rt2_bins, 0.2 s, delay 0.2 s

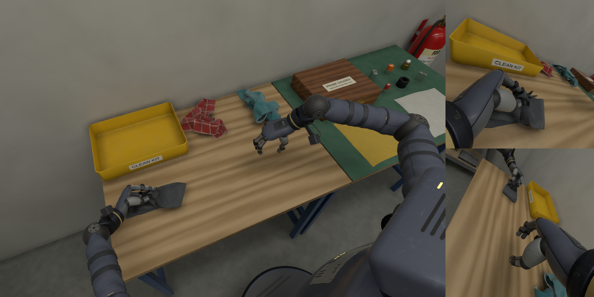R 501 -156 153, 2 2 -100, 55 83 3, 51, tips 15 14 125, 23 79 126, 6 80 125, -10 40 66, -21 39 60. L 643 255 56, -15 -90 -41, -98 17 -1, 1, tips 13 -35 125, 24 -51 126, 7 -52 127, -10 -43 56, -22 -41 51. Base. Camera 159 264 875, 49 -32 -81, -56 -83 -1

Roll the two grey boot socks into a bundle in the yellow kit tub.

0 128 128 128 128 128 128 120 128 128 128 128 128 128 128 128 128 128 128 128 128 128 128 128 130 123 122 129 134 255 128 128 128 128 128 128 128 128 128 128 128 128 128 128 128 128 128 128
